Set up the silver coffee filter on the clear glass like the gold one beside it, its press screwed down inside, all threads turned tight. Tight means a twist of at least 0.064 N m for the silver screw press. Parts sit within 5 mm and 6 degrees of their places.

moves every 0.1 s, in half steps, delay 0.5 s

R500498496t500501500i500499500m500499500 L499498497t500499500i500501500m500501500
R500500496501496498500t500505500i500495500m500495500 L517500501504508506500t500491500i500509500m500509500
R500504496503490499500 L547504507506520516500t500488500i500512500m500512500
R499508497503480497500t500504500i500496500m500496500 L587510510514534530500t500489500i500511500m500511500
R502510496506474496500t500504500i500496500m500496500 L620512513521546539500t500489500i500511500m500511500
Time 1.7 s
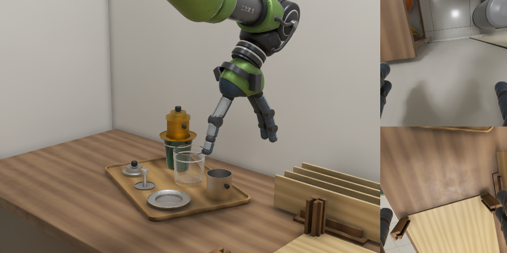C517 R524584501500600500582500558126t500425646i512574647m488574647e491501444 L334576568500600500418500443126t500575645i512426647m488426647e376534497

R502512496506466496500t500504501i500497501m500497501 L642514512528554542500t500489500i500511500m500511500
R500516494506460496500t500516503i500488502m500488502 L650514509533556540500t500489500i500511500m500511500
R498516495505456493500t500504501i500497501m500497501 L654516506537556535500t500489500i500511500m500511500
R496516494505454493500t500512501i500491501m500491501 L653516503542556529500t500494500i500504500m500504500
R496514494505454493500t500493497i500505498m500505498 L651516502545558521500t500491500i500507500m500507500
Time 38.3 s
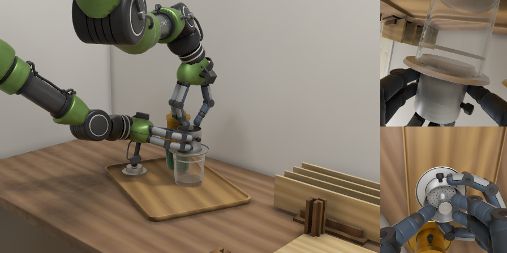C517 R501595572492599492422489438019t500481646i512518646m488518647e468525483 L499607572598519496502515599053t500534645i512466647m488463647e392533524

R499502497502502501500t500505500i500497500m500496500
R500504496502506501500i500496500m500495500
R500504496502516501500t500506500m500495500
R500502496500530500500t500506500i500496501m500499500
R500502496500564500500t500503500i500496501
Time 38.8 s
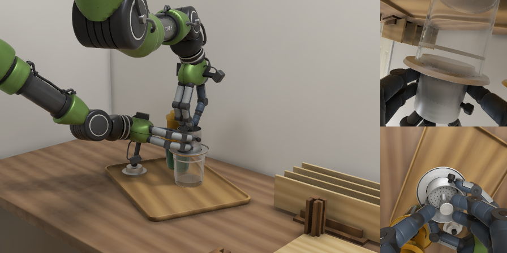C517 R501595573495599491445490417019t500481646i512518646m488518647e468526481 L499607572598519496502515599053t500534645i512466647m488463647e392533524

R500502494499600502500t500500499i500495500
R500500494500624500500t500505497i500498498m500495498
R502500494498634499500t500511495i500496497m500491497
R502498496498636499500t500515494i500494497m500489496
R500498496498636499500t500513495
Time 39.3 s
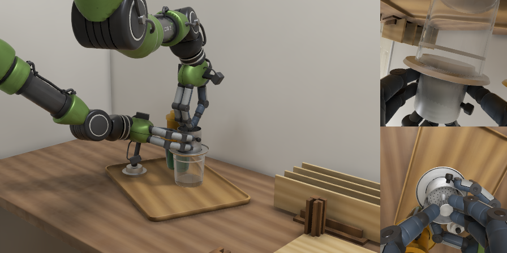C517 R501596572493599493435490425010t500487646i512514647m488515647e468526481 L499607572598519496502515599053t500534645i512466647m488463647e392533524

R498498495498636499500
R498496495498636499500
R497496497498636499500
R495496496500636500500
R495496496500636500500
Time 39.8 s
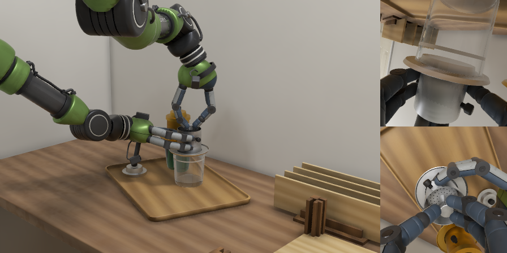C517 R502596571488599501401488507007t500489645i512512646m488514646e468522489 L499607572598519496502515599053t500534645i512466647m488463647e392533524

R495498496499638502500
R496496498499638502500
R496496500499638502500
R496498500501636503500
R496498500501636503500
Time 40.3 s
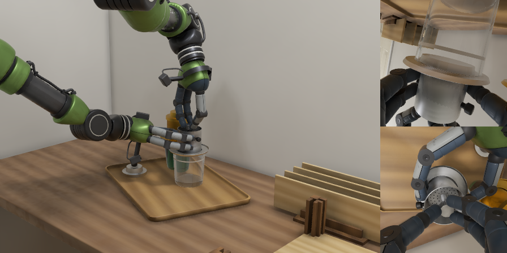C517 R501596571496599510455489588006t500489645i512512646m488514646e472512501 L499607572598519496502515599052t500534645i512466647m488463647e392533524

R497498501503638503500
R499498502503638503500
R499498502503638503500
R498498504502638501500
R498498504502638501500
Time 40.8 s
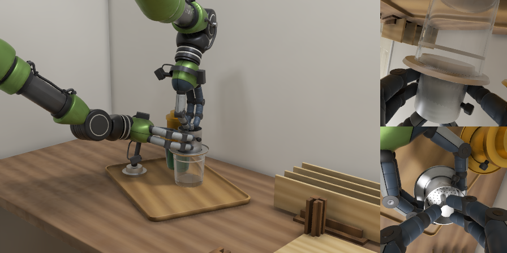C517 R500596571507599509552489585006t500489645i512512646m488514646e478505506 L499607572598519496502515599052t500534645i512466647m488463647e392533524

R500498504504638502500
R503498503504638502500
R504498502504638500500
R504498502504638500500
R504498502504636500500 Lt500490499i500511498m500513498
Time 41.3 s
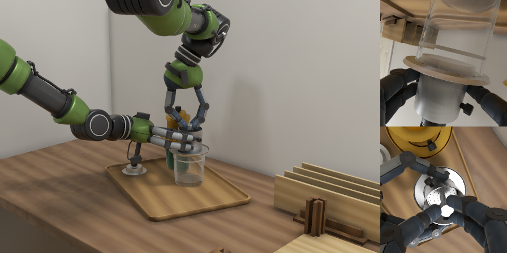C517 R500596572511599499599489499006t500489645i512512646m488514646e479514497 L500607572598519495502515599053t500534645i512466647m488463647e392533524

R504496502504624500500
R504496502503608499500
R502498501503570497500
R500496500503536497500
R500496500
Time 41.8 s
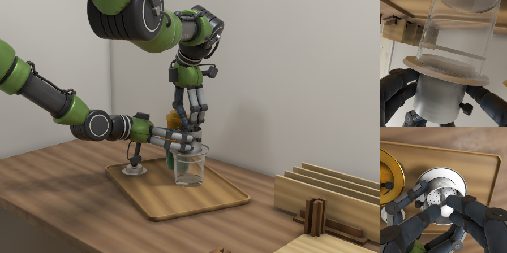C517 R500596572505599490551489414006t500489645i512511646m488513646e474523485 L499607572598519495502515599053t500534645i512465647m488462647e392533524

hold
hold
R500492500500486500500t500508497i500495498m500492497
R497490501500468500500t500503499i500498499m500497499
R497488501500430500500t500499500i500501500m500501500
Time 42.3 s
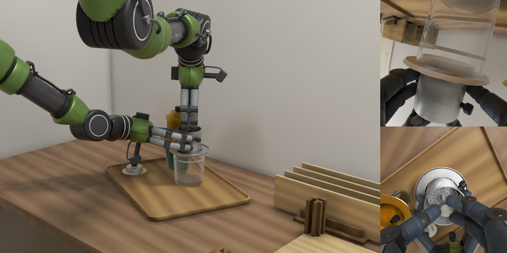C517 R501596572499599489493489401006t500489645i512511646m488513646e470526480 L499607572598519495502515599053t500534645i512466647m488462647e392534524

R496488500503396499500t500499500i500502500m500502500
R496490498502374501500t500498499i500504500m500504500
R496494498502366501500t500497499i500505500m500505500
R497496497502364501500i500503500m500502500
R497498497502364501500t500497500i500502500m500501500
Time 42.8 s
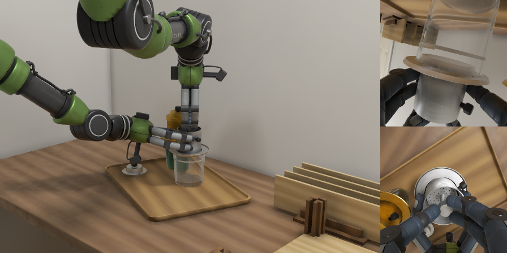C517 R501596572500599489504489401008t500487646i512511646m488513647e470526481 L499607572598519495502515599053t500534645i512466647m488462647e392534524

R497498497501364503500
R498498495499364502500i500501500
R498496495499364502500
R499496493498364499500i500501500
R500496494498364499500
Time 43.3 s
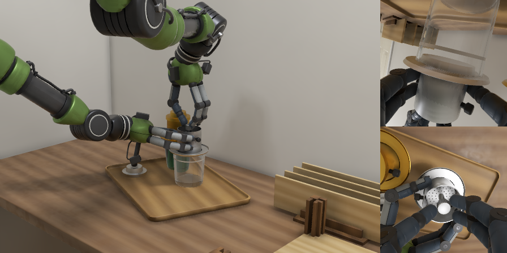C517 R500595572510599494583489445017t500483645i512516646m488518647e475522486 L499607572598519496502515599053t500534645i512466646m488463647e392533524

R500498494498364499500
R502498496498364499500
R502498496498364499500
R502496496498364499500
R502498494498364499500
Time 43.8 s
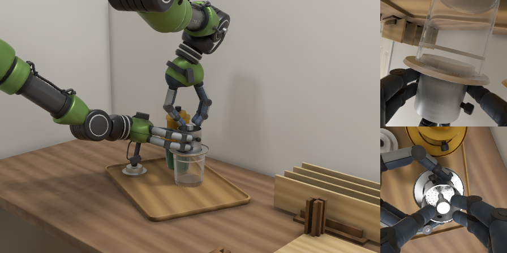C517 R500595571510599506590489542019t500481645i512517646m488518647e479512498 L499607572598519496502515599053t500534645i512466646m488463647e392533524

R503498497498364499500
R503498497501364498500
R502498501501364498500
R502498501501364498500
R502498501501364498500
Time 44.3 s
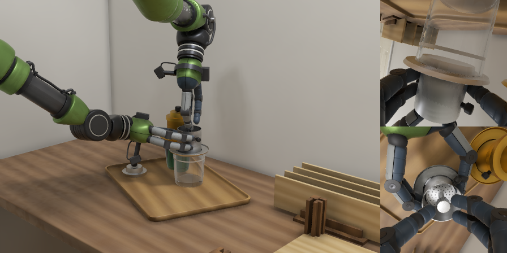C517 R501595571501599511510489599019t500481645i512518646m488518647e477506505 L499607572598519496502515599053t500534645i512466646m488463647e392533524

R502498501501364498500
R501500503501364498500
R499498502501364498500
R499498502503364499500
R497498501503366499500
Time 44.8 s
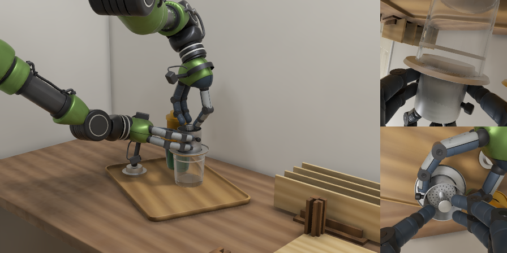C517 R502595572491599507421489560019t500481645i512518646m488518647e471514499 L499607572598519496502515599053t500534645i512466646m488463647e392533524

R498500504503376499500
R498502504503394499500
R499502502503430499500
hold
hold
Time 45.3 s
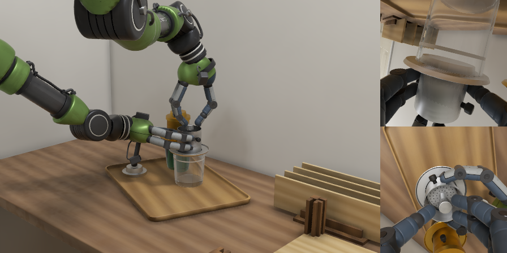C517 R502595572489599495408489463019t500481645i512518646m488518647e468523487 L499607572598519496502515599053t500534645i512466646m488463647e392533524

R499500497502498501500
hold
hold
R501504498500502500500t500504500i500497500m500496500
R500508496499506502500i500496500m500495500
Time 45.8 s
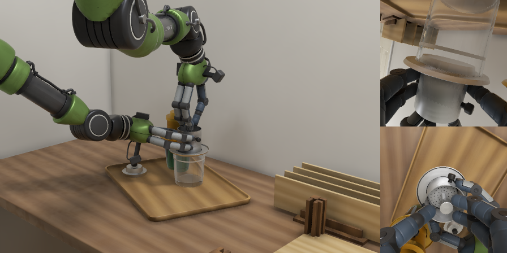C517 R501595573495599491444490418019t500481645i512518646m488518647e468526481 L499607572598519496502515599053t500534645i512466646m488463647e392533524

R500506496499516502500t500504500m500495500
R502502496500530500500t500504500i500496500m500500499
R502500496498564499500t500504500i500496500m500501500
R502500494498600499500t500499500i500496500
R500500494498624499500t500501500i500501500m500499500
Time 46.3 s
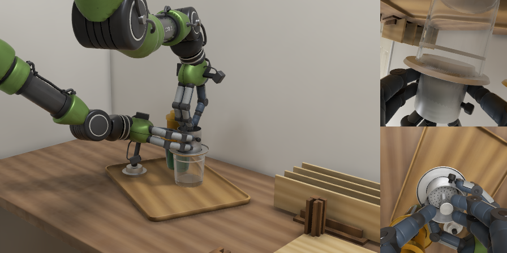C517 R501596573494599492444490418016t500483645i512516646m488516647e468526481 L499607572598519496502515599053t500534645i512466646m488463647e392533524

R500500496499634497500t500506497i500499499m500495498
R502498496499636497500t500510496i500495498m500492497
R500498496499636497500t500512495i500492497m500490497
R498496495498636499500t500510496m500491497
R498496495498636499500m500491497
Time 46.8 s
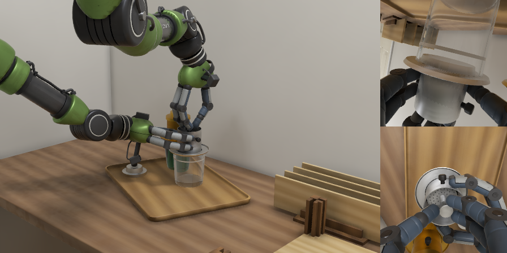C517 R502596572490599494415488449010t500486646i512511646m488516647e468525483 L499607572598519496502515599053t500534645i512466646m488463647e392533524

R498496495498638499500
R498496495498638499500
R495496496500636500500
R495496496499636502500
R495496496499636502500
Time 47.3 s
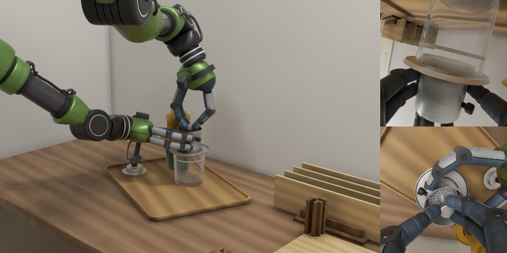C517 R501597571490599505412489546007t500489645i512511646m488515646e469518494 L499607572598519496502515599053t500535646i512467646m488463646e392533524

R496496498499638502500
R496498498499638502500
R496498498501638503500
R496498500501638503500
R496498500501638503500
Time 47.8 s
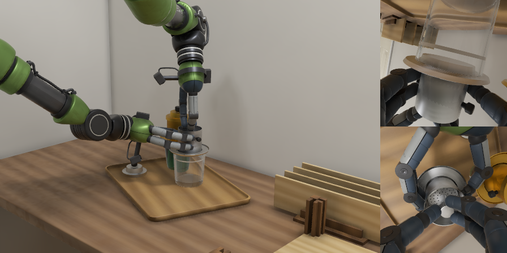C517 R501597571500599511494489599006t500489645i512511646m488515646e475508505 L499607572598519496502515599053t500535646i512467646m488464647e392533524

R497498501501638503500
R499498502502638501500
R499496502502636501500
R499498502502636501500
R502498501504638502500
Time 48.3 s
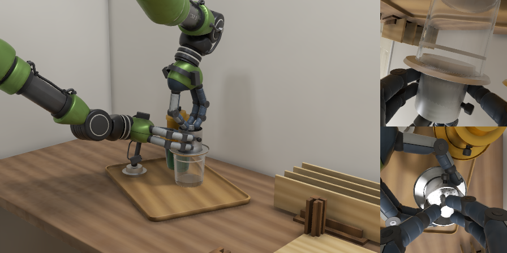C517 R500597571510599505582489557006t500489645i512510646m488514646e480507504 L500607572598519495502515599053t500535646i512467646m488463647e392533524

R502498501504638500500
R504496502503638499500
R504496502503636499500
R502496501503624499500
R502496501505608498500
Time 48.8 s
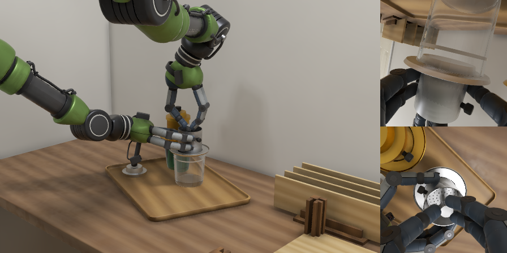C517 R500597572510599494591488460006t500488645i512510646m488514646e478517492 L499607572598519495502515599053t500534646i512466646m488463647e392533524

R502496501503570497500
R500496500503536499500
hold
hold
hold
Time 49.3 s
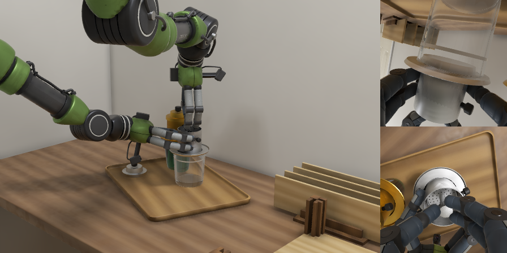C517 R501597572501599488516488402006t500488645i512510645m488514646e472525483 L499607572598519495502515599053t500534646i512466646m488463647e392534524

R497492501503486497500t500508497i500496498m500494498
R497488501503466497500t500503499i500499499m500498499
R496486500502430496500t500499500i500501500m500501500
R494486498501398498500t500498500i500502500m500502500
R494490498500374500500t500497500i500503500m500503500
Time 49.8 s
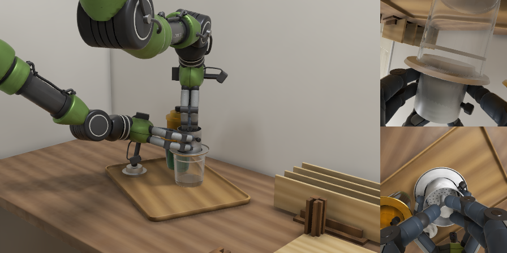C517 R501597572498599489493489401006t500488645i512510645m488514646e470526481 L499607572598519495502515599053t500534646i512466646m488463647e392534524

R495496496499366502500t500497500i500504500
R497498497499364502500
R497498497500364500500t500498500i500504501
R497498497500364500500t500498500m500501500
R498498495499364502500i500503501
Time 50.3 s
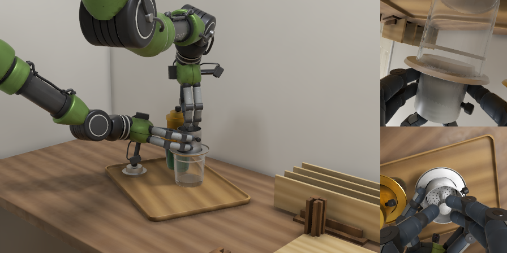C517 R500595572505599490536489407010t500486645i512511645m488515646e471525481 L499607572598519496502515599053t500534646i512466646m488463647e392533524

R498498495497364501500
R499498493497364501500t500499500
R500496494498364499500
R500496494498364499500
R502496494498364499500
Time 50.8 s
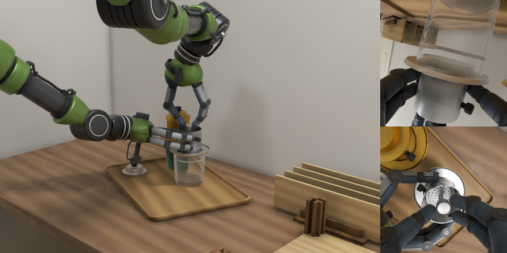C517 R500595572512599499598488482018t500482645i512516646m488517646e477519490 L499607572598519496502515599053t500534646i512466646m488463647e392533524

R502498494496364498500
R502498496496364498500
R503498497499364497500
R503498499499364497500
R503498497499364497500
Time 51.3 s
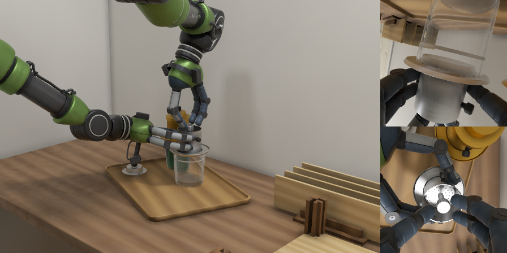C517 R501595571508599509565488575019t500481645i512517647m488518646e479509502 L499607572598519496502515599053t500534646i512466646m488463647e392533524

R503498499499364497500
R503498499499364497500
R502498501499364497500
R501498503499362497500
R501498503501362498500
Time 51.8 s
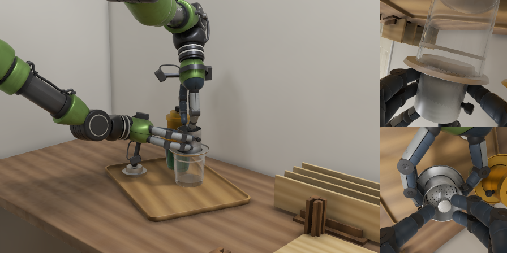C517 R501595571497599511470489595020t500481645i512517647m488518646e475509504 L499607572598519496502515599053t500534646i512466646m488463647e392533524

R499498502501364498500
R499498502501364498500
R499500502501366498500
R498500504503376499500
R498502504503394499500
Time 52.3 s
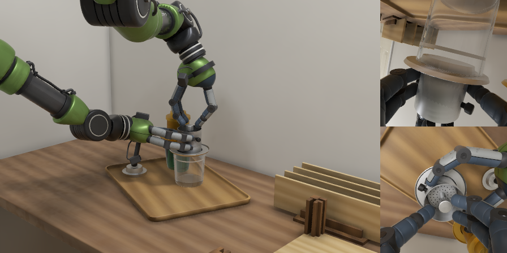C517 R502595572490599502403490523020t500481645i512517647m488518646e469519494 L499607572598519496502515599053t500534646i512466646m488463647e392533524

R499502502503432499500
R500500500502466501500
R499500497
R499500497500498500500
hold
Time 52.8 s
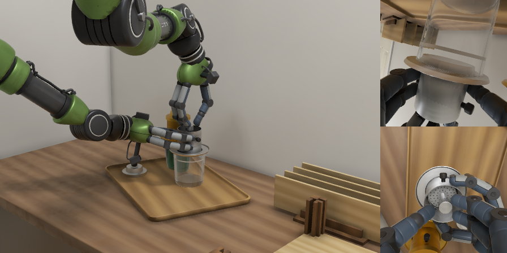C517 R501595572493599493428490432020t500481645i512517647m488518646e468525483 L499607572598519496502515599053t500534646i512466646m488463647e392533524

hold
R499502497499502502500t500504500i500496500m500496500
R500506496499506502500t500505500i500495500m500495500
R500506496499516502500i500495500m500495500
R500502496500530500500t500505500i500495500m500495500
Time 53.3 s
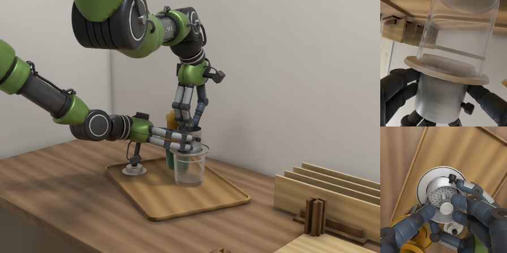C517 R501595573495600492445490417020t500481645i512517647m488518646e468526481 L499607572598519496502515599053t500534646i512466646m488463647e392533524

R500500496500564500500t500505500i500495500m500501500
R502500494500600500500t500501500i500499500m500499500
R502500494500624500500t500504498i500497499m500495498
R502500494500634500500t500508496i500494497m500491497
R500498494499636497500t500512494i500492496m500489495
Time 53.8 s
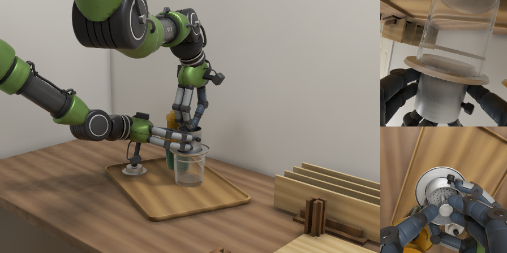C517 R501596572494599492440489421011t500485645i512513647m488514647e468526481 L499607572598519496502515599053t500534646i512466646m488463647e392533524

R500498496499636497500t500511495m500489496
R498498495498636499500
R498496495498636499500
R498496495498636499500 Lt500488498
R498496495498636499500
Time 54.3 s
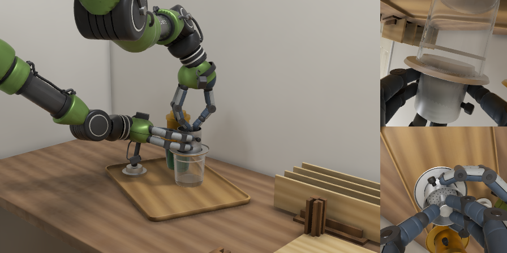C517 R502597572488599499402488487007t500487645i512510646m488514647e468523487 L499607572598519496502515599053t500534646i512466646m488463647e392533524

R497498497500636500500
R495498496499638502500
R495496496499638502500
R496496498501638503500
R496498498501636503500
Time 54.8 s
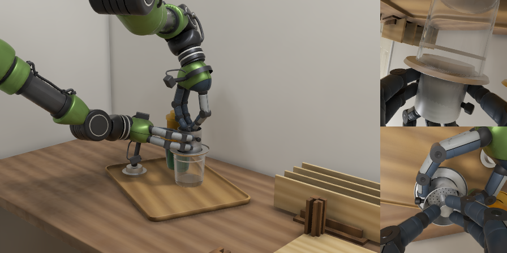C517 R501597571494599509437489577006t500488645i512510646m488513646e471514499 L499607572598519496502515599053t500534646i512466646m488463647e392533524

R496498498501636503500
R496498500501636503500
R497498501502638501500
R497498501502638501500
R499498502504638502500
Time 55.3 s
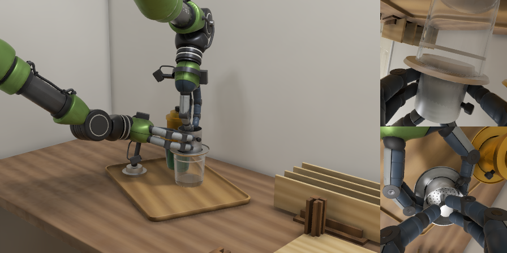C517 R500597571505599510534489593006t500488645i512510646m488513647e477505507 L499607572598519495502515599053t500534646i512466646m488463647e392533524

R499498502504638502500
R501498503504638502500
R501498503504638502500
R503498503504638500500
R503498503503638499500
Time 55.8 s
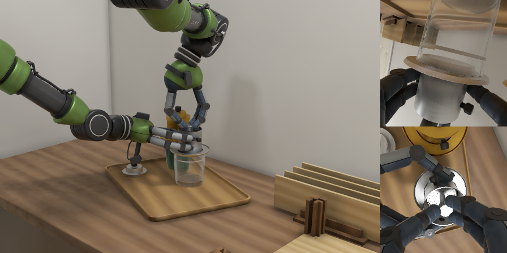C517 R500597571511599501597489520006t500488645i512510646m488513646e479511499 L499607572598519495502515599053t500534646i512466646m488463647e392533524

R504496502503636499500
R504496502504626500500
R502496501505608498500
R501496503505570498500
R499496502503536497500
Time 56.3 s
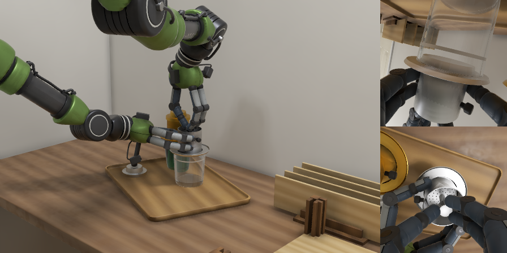C517 R500597572507599491567488427006t500487645i512510646m488512646e475521487 L499607572598519495502515599053t500534646i512466646m488463647e392534524

hold
hold
hold
R500494500503486499500t500508497i500496499m500493497
R500492500502466501500t500503499i500498499m500497499
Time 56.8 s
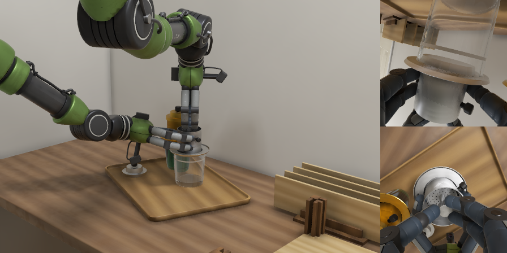C517 R501597572499599489496489401006t500487645i512510646m488512646e471526481 L499607572598519495502515599053t500534646i512466646m488463647e392534524

R498490499500430500500t500499500i500501500m500501500
R496488498500396500500t500498500i500502500m500502500
R494490498501372498500t500497500i500503500m500503500
R495496496500362500500t500497500i500504500m500504500
R495498496500360500500i500505500
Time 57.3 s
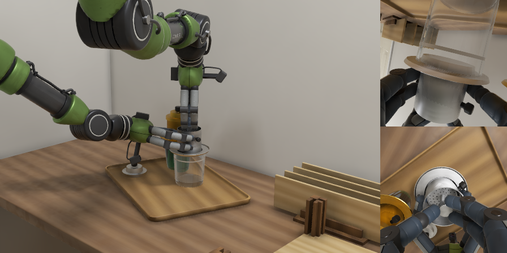C517 R501597573500599490497490401007t500487645i512510646m488512646e470526480 L499607572598519496502515599052t500534646i512466646m488463647e392534524

R497498497499360502500t500498500
R497498497499360502500i500503500
R498498495499360502500m500501500
R499498493499360502500t500499500
R501498492499360502500
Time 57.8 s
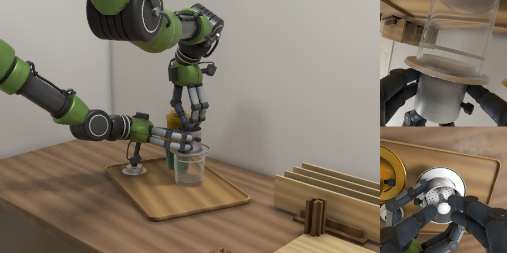C517 R500595572509599493571489430015t500483645i512514646m488516647e474523484 L499607572598519496502515599052t500534646i512466646m488463647e392533524

R500496494498360499500
R500496494498360499500
R500496494498360499500
R502498494498360499500
R502498494499360497500
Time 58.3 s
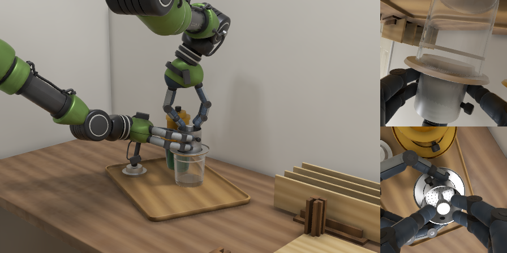C517 R500596572511599504595489528019t500481645i512517646m488518647e479514497 L499607572598519496502515599052t500534646i512466646m488463647e392533524

R503498497499360497500
R503498497499360497500
R504498500499362497500
R503500499499374497500
R503502499501392498500
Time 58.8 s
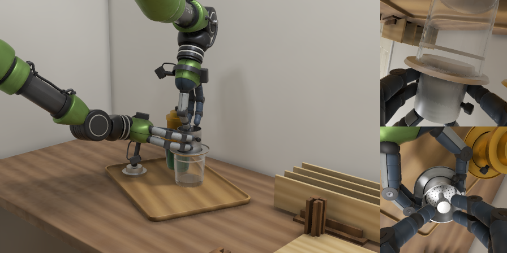C517 R501596571502599511523489597020t500481645i512518646m488518647e478506505 L499607572598519496502515599052t500534646i512466646m488463647e392533524

R501502498501430498500
R501500498501464498500
hold
hold
hold
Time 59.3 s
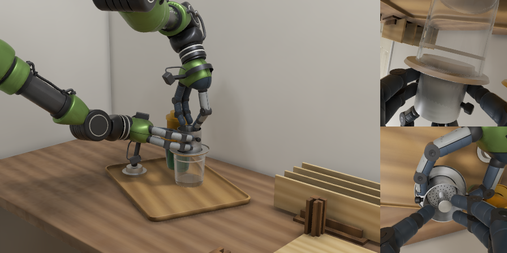C517 R502595571492599508430489571020t500481645i512518646m488518647e472513500 L499607572598519496502515599052t500534646i512466646m488463647e392533524

R497502497501504498500t500504500i500497500m500496500
R495506496500506500500i500496500m500495500
R494506493500516500500t500504500m500495500
R495502496502530501500t500504500i500496500m500495500
R496500494502568501500t500504501i500496501m500500499
R498500495502606501500t500499500i500496500m500500499
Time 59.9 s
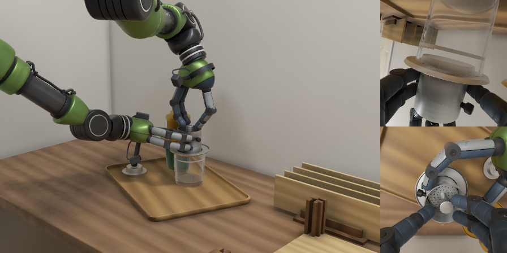C517 R502596571491599506416490553020t500481645i512518646m488518647e470516497 L499607572598519496502515599052t500534646i512466646m488463647e392533524

R495500496499632502500t500501499i500501500m500498499
R495498496499642502500t500506498i500498499m500493499
R495496496499646502500t500511496i500496498m500490497
R495496496499646502500t500513495i500492497m500489497
R494496498499646502500m500489496
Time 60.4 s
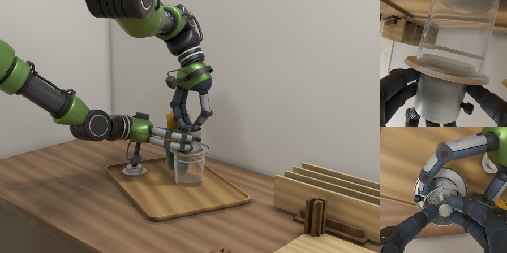C517 R501597571492599508427489567010t500486646i512513647m488514647e471515498 L499607572598519496502515599052t500534646i512466646m488463647e392533524

R494496498499646502500
R496496498501646503500
R496496498501646503500
R497496501501644503500
R499496502501644503500
